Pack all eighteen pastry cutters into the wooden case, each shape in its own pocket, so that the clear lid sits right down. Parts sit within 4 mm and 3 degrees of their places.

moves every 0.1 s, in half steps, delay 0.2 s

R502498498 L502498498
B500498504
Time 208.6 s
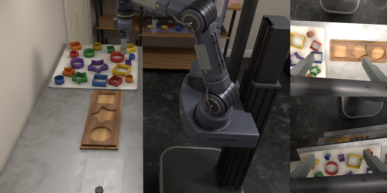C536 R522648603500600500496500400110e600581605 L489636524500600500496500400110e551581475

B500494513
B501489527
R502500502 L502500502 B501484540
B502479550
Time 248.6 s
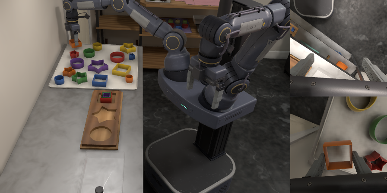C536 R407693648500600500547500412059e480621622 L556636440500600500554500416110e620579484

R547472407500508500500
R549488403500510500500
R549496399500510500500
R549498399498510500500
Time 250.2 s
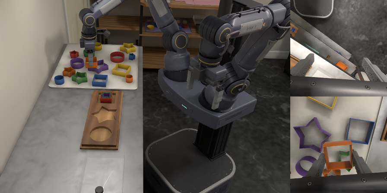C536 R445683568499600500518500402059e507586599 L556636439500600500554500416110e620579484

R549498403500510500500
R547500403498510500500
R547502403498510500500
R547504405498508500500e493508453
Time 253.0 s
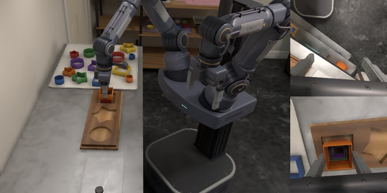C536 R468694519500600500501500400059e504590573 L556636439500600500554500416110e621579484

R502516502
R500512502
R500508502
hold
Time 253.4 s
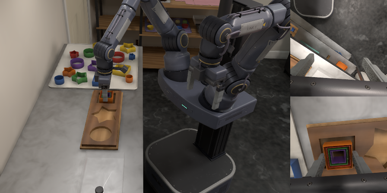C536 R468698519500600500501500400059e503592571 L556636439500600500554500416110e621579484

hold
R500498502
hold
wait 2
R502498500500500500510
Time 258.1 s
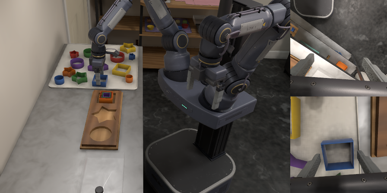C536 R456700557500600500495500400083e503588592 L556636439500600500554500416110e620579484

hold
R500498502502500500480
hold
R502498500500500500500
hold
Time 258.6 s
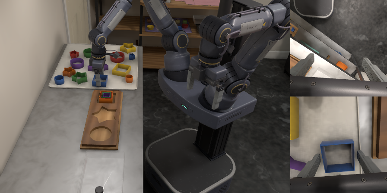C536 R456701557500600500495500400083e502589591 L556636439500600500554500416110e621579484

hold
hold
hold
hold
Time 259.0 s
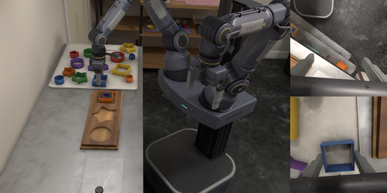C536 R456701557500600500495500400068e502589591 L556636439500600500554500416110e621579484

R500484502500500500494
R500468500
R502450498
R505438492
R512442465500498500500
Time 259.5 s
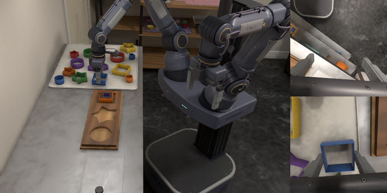C536 R456698557500600500495500400068e504588592 L556636439500600500554500416110e620579484

R523458433
R528474416500496500500
R530486410500496500500
R530496412500496500500
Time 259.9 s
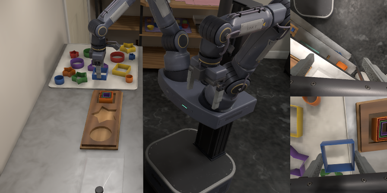C536 R458686550500600500496500400068e509585592 L556636439500600500554500416110e620579484

R532502412498496500500
R527506426498496500500
R522510437
R515514457
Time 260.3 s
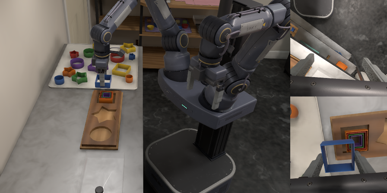C536 R465685530500600501499501400068e508586582 L556636439500600500554500416110e620579484

R508514474
R505508492
hold
hold
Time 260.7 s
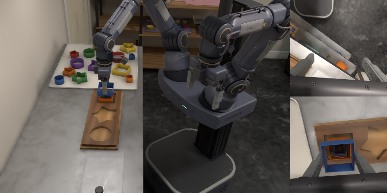C536 R468688520500600500500500400068e506588575 L556636439500600500554500416110e621579484

hold
hold
hold
R500500502
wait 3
R500506502
R500514502500498500500
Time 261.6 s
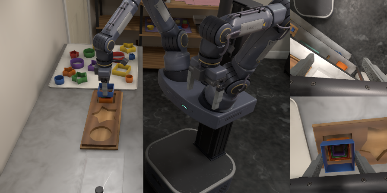C536 R468689520500600500500500400068e506589574 L556636439500600500554500416110e621579484

R500520502
R502522502
R502524502
R500524502
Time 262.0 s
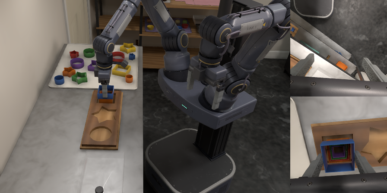C536 R468692520500600500501500400068e505589574 L556636439500600500554500416110e621579484

R500522500
R502520500
R502514502
R500510502
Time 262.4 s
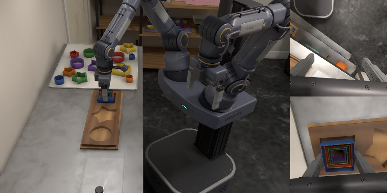C536 R468697519500600500501500400068e503591571 L556636439500600500554500416110e621579484

hold
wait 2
R500498502
hold
hold
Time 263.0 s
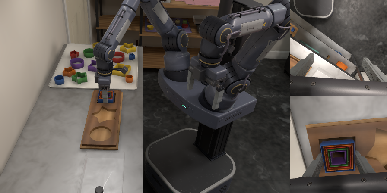C536 R468699520500600500501500400068e503592570 L556636439500600500554500416110e620579484

hold
R502500500500500500510
R502500500500500500509
hold
hold
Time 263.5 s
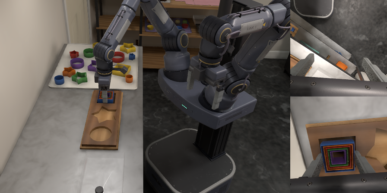C536 R468699519500600500501500400069e503592571 L556636439500600500554500416110e621579484

R502498502
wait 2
R502484502
R502466504
R503446514500502502500
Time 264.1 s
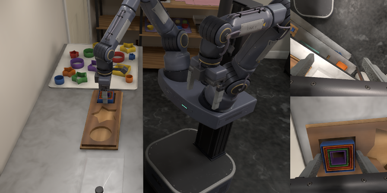C536 R468699520500600500501500400077e503592570 L556636439500600500554500416110e621579484

R508436531500506500500
R514444561500510500500
R518462587500512500515
R521478604500512500500
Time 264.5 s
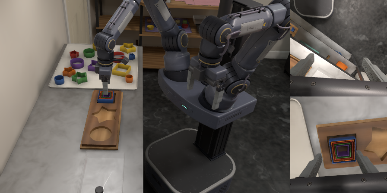C536 R469687524500600500498500400077e507588576 L556636439500600500554500416110e621579484

R523490606500514500500
R523496606500516500500
R523498604500516498500
R523500604502516498500
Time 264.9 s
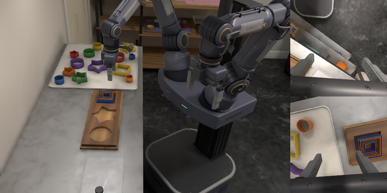C536 R473683546499600500488499401081e515581593 L556636439500600500554500416110e620579484

R523502606502516500500
R523508604500514500500
R523518602500514500500
R518530581502510500500
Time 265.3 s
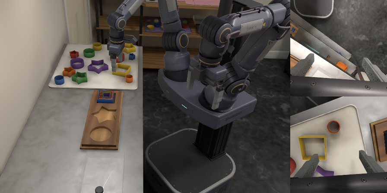C536 R478684568500600500477500403092e525579608 L556636439500600500554500416110e620579484

R512540559502508500500
R508540535
R505532516500502500500
R502518506
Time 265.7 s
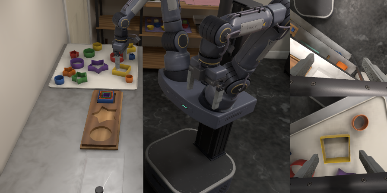C536 R481691584500600500469500405092e531579614 L556636439500600500554500416110e620579484

hold
hold
R502498500
hold
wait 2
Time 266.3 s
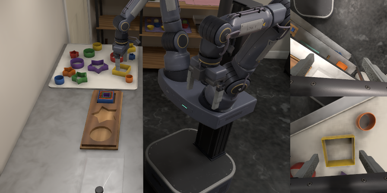C536 R482695585500600500469500405092e528579613 L556636439500600500554500416110e620579484

R502498498
hold
R502500500
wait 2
R502512502
R502526500
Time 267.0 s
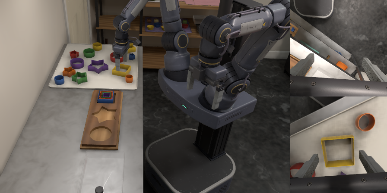C536 R482695584500600500469500405092e528579613 L556636439500600500554500416110e620579484

R502530500
R502526500
R502514502
hold
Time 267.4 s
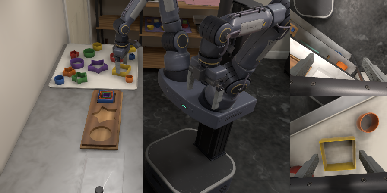C536 R482699584500600500469500405092e525580610 L556636439500600500554500416110e620579484

hold
R500498500
R500498500500500500480
hold
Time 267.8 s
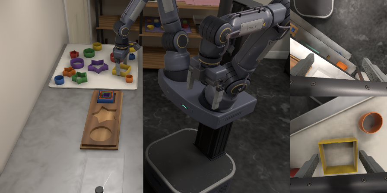C536 R482701585500600500469500405092e523580609 L556636439500600500554500416110e620579484

hold
hold
hold
hold
hold
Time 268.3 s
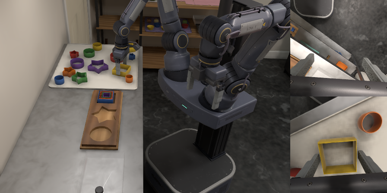C536 R482701584500600500469500405079e523580609 L556636439500600500554500416110e620579484

hold
R502484500500500500494
R502464500
R500442496
R499432486500498500500
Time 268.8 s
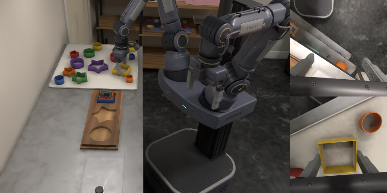C536 R482700584500600500469500405077e524580609 L556636439500600500554500416110e620579484

R491440455500494500500
R485456423500490500500
R481476404500486498500
R481488400500486500500
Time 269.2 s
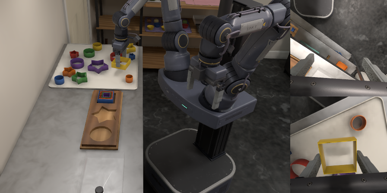C536 R481687580499600500471500404077e531579614 L556636440500600500554500416110e620579484

R481496398500484500500
R481498398498484500500
R479500400498484500500
R481498400500484502500
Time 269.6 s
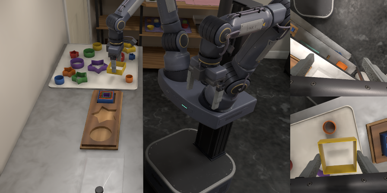C536 R476684559500600501481501402077e522580603 L556636439500600500554500416110e620579484

R481500398500484502500
R481504402498486500500
R482510415498488500500
R487512431498492502500
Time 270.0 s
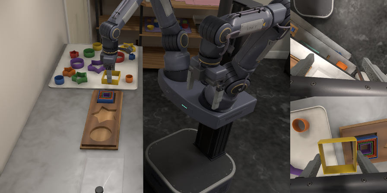C536 R472684536500600501493501400077e513583588 L556636439500600500554500416110e620579484

R491516453498494502500
R496518476
R497512490
R500504498500500500500
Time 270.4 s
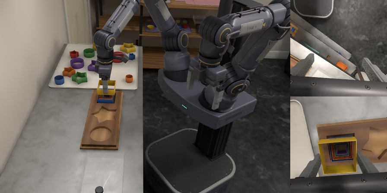C536 R468687521500600500500500400077e507588576 L556636439500600500554500416110e621579484

hold
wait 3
R500498504
hold
hold
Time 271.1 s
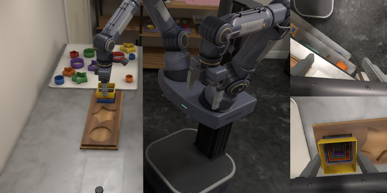C536 R468689519500600500501500400077e506589574 L556636439500600500554500416110e621579484

hold
R500506502
R500514502
R502520502
R502520502
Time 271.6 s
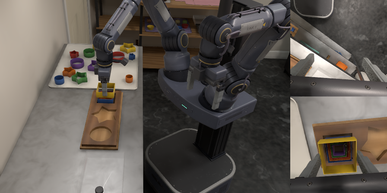C536 R468689520500600500501500400077e506589574 L556636439500600500554500416110e621579484

R500522502
R500524502
R502524502
R502520500
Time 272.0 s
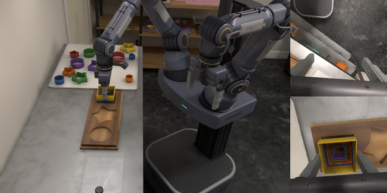C536 R468694520500600500501500400077e505590572 L556636439500600500554500416110e621579484

R502516502
R500510502
hold
hold
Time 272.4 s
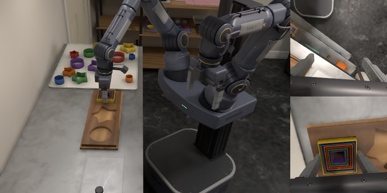C536 R468699520500600500501500400077e503592571 L556636439500600500554500416110e621579484

R502500502500500500510
R502500502500500500509
hold
hold
hold
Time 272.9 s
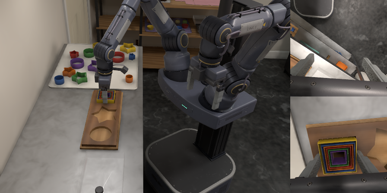C536 R468699520500600500501500400081e503592571 L556636439500600500554500416110e620579484

hold
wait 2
R500482500
R502462504
R505442516500498500500
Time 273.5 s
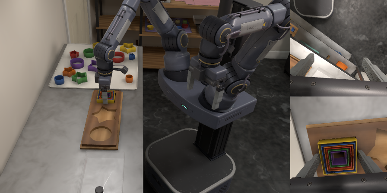C536 R468699520500600500501500400086e503592571 L556636439500600500554500416110e621579484

R510436535
R518444563500496500500
R524462590500494500463
R527478606500494500500
